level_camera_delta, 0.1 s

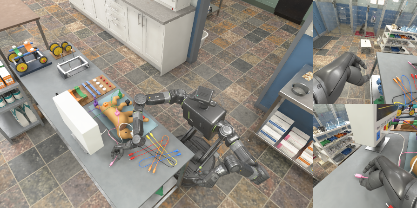R -225 1399 678, -36 72 -59, -86 0 51, 9, tips 15 29 124, 15 64 125, 6 43 74, -10 40 66, -22 39 60. L 279 1195 469, -59 75 30, 46 1 89, 9, tips 15 -30 124, 15 -64 125, 6 -43 74, -10 -40 66, -22 -39 60. Base. Camera 1446, 3 76 65, 100 -5 0

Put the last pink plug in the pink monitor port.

R482517487498500501501t500500500i500501500m500500500r500500500l500500500 L500500500500500500501t500501500i500499500m500500500r500500500l500500500 B500500500
